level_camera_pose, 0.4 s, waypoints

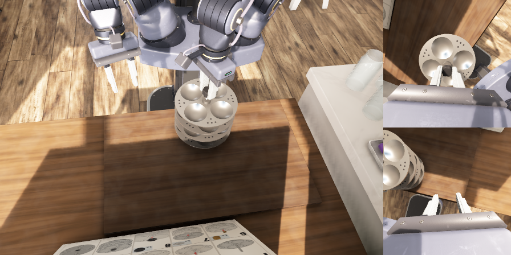R -142 578 528, 16 94 -30, -89 0 -46, 44. L 73 562 503, 0 100 0, -55 0 83, 24. Base. Camera 754, 5 82 57, 100 -6 0
R464644382516594470411500454044 L518640376500600500445500583024 B500500500

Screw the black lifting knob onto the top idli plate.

R464644382516594470412500453044 L518643376500600499445500583015
